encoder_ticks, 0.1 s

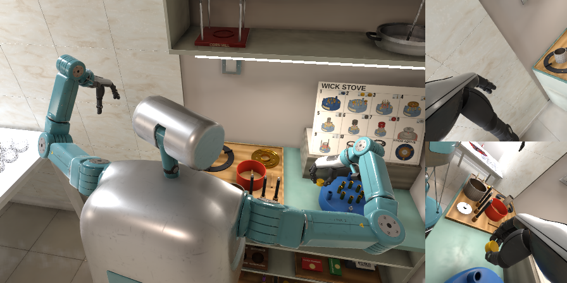R joints 56 71 -36 88 109 -84 -61, 469 -397 144, 0 0 -100, 30 95 0, 20, tips 15 30 124, 23 65 125, 6 65 125. L joints 67 66 -2 107 73 -115 18, 432 449 357, 0 0 -100, -100 0 0, 96, tips 15 12 123, 21 -106 124, 4 -106 125. Torso joints 272. Base. Camera -368 -271 940, 74 26 -62, 32 -95 -2
2688,2853,1634,3049,3289,1094,1351,20,15,30,124,23,65,125,6,65,125,2816,2804,2025,3263,2883,735,2253,96,15,12,123,21,-106,124,4,-106,125,272,0,0,2048

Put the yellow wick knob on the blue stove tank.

2681,2871,1646,2948,3315,1019,1212,5,16,48,118,22,56,122,6,55,122,2816,2804,2025,3263,2883,735,2253,96,15,12,123,21,-106,124,4,-106,125,272,0,0,2048
